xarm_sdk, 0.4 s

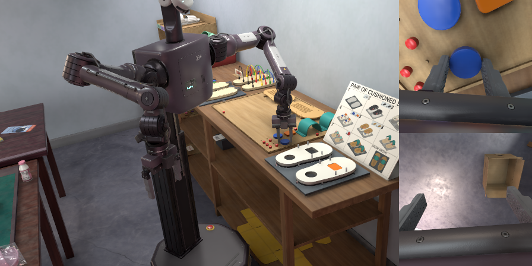R 388 -476 266, 0 0 -100, 0 100 0, 110. L 321 364 26, 0 1 -100, 87 50 0, 44. Base. Camera 1259 -1213 953, -62 66 -42, 76 64 -13
right.set_servo_cartesian([388.3, -475.6, 265.7, 179.9, -0.1, 180.0])
right.set_gripper_position(850)
left.set_servo_cartesian([321.4, 364.1, 26.3, 179.9, -0.5, 120.0])
left.set_gripper_position(339)
base.move(0.0, 0.0, 0.0)

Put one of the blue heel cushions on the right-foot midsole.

right.set_servo_cartesian([388.1, -475.2, 266.0, 179.8, -0.1, 180.0])
left.set_servo_cartesian([347.8, 339.3, 61.0, 180.0, -0.5, 120.0])
left.set_gripper_position(326)
base.move(0.0, -0.1, 0.0)
